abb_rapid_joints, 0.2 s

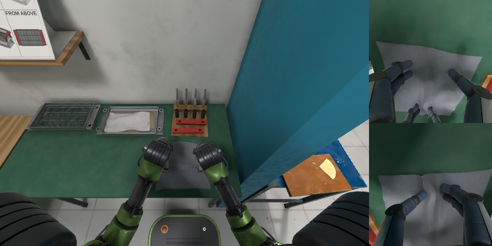R joints -29 -12 125 -18 -77 -153, 402 -83 818, -1 0 -100, -100 1 1, 29, tips 0 -16 146, 12 27 147, -12 32 147. L joints -28 -11 129 -17 -81 -156, 403 87 845, -1 0 -100, 100 -1 -1, 69, tips 0 44 145, 12 -42 146, -12 -42 147. Torso joints 578. Base. Head 0 55. Camera 103 0 1573, 57 0 -82, 0 -100 0
T_ROB_R: MoveAbsJ [-28.6,-12.2,124.7,-18.4,-77.4,-152.6], vmax, fine, tool0;
T_ROB_R: g_MoveTo 28.5;
T_ROB_R: Set_thumb [0.0,-15.8,145.8];
T_ROB_R: Set_index [11.5,27.4,147.1];
T_ROB_R: Set_middle [-11.5,32.4,147.0];
T_ROB_L: MoveAbsJ [-27.7,-11.2,128.6,-17.2,-81.3,-155.6], vmax, fine, tool0;
T_ROB_L: g_MoveTo 68.7;
T_ROB_L: Set_thumb [0.0,43.5,145.2];
T_ROB_L: Set_index [11.5,-42.4,146.1];
T_ROB_L: Set_middle [-11.5,-42.1,147.0];
Set_torso [578.1];
Set_base [0.0,0.0,0.0];
Set_head [-0.1,54.9];

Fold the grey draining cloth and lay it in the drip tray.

T_ROB_R: MoveAbsJ [-28.6,-12.4,124.4,-18.5,-76.8,-152.5], vmax, fine, tool0;
T_ROB_R: g_MoveTo 12.4;
T_ROB_R: Set_thumb [0.0,-9.7,145.9];
T_ROB_R: Set_index [11.5,26.4,147.1];
T_ROB_R: Set_middle [-11.5,32.0,147.1];
T_ROB_L: g_MoveTo 69.3;
T_ROB_L: Set_thumb [0.0,43.8,145.2];
T_ROB_L: Set_index [11.5,-42.0,146.2];
T_ROB_L: Set_middle [-11.5,-41.9,146.9];
